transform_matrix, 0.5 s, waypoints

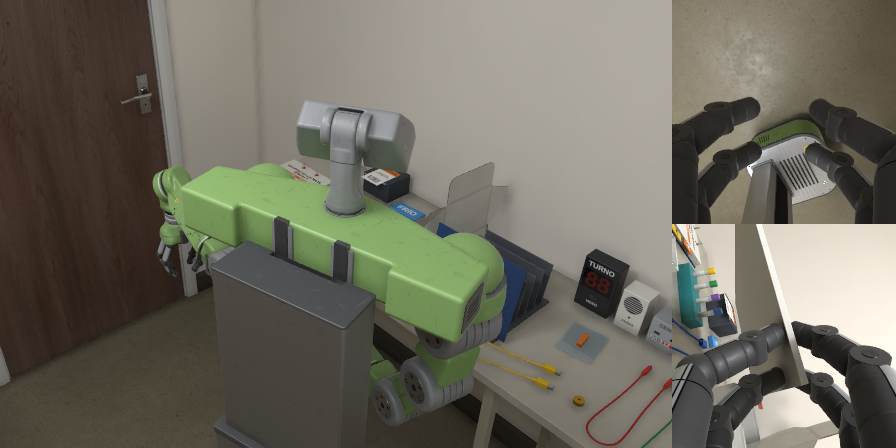R 493 292 184, 88 44 19, -10 -21 97, 0, tips 18 -5 145, 18 9 147, -18 9 146, -18 -6 145. L 233 619 109, 0 0 -100, 90 -44 0, 33, tips 18 25 147, 18 -25 147, -18 -25 147, -18 25 147. Base. Camera -757 -484 1198, 71 45 -55, 55 -84 2
right matrix: -0.464 -0.103 0.880 0.493 0.874 -0.212 0.436 0.292 0.142 0.972 0.189 0.184; gripper: 0.000; thumb: 0.018 -0.005 0.145; index: 0.018 0.009 0.147; middle: -0.018 0.009 0.146; ring: -0.018 -0.006 0.145
left matrix: 0.441 0.897 0.001 0.233 0.897 -0.441 0.004 0.619 0.004 -0.001 -1.000 0.109; gripper: 0.033; thumb: 0.018 0.025 0.147; index: 0.018 -0.025 0.147; middle: -0.018 -0.025 0.147; ring: -0.018 0.025 0.147
base: 0.000 0.000 0.000

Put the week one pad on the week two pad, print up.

right matrix: -0.466 -0.101 0.879 0.494 0.873 -0.212 0.439 0.295 0.143 0.972 0.187 0.183; thumb: 0.018 0.014 0.134; index: 0.018 -0.030 0.118; middle: -0.018 -0.030 0.116; ring: -0.018 0.027 0.123
left matrix: 0.441 0.897 -0.002 0.234 0.897 -0.441 0.000 0.622 -0.001 -0.002 -1.000 0.106; gripper: 0.034
base: 0.045 0.079 -0.002
